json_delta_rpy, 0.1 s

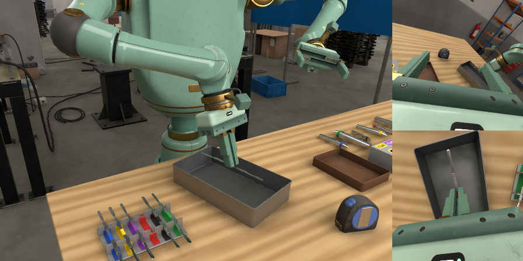R 507 -52 936, 29 13 -95, 42 -91 0, 5. L 383 268 1090, 88 -45 -14, -41 -88 24, 110. Camera 1067 -336 1289, -86 31 -41, 34 94 0

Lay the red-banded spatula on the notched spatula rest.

{"right": {"position": {"x": 3.4, "y": -13.8, "z": -0.1}, "rotation": {"roll": 0.0, "pitch": 0.0, "yaw": -1.0}, "grip": 0.00}}
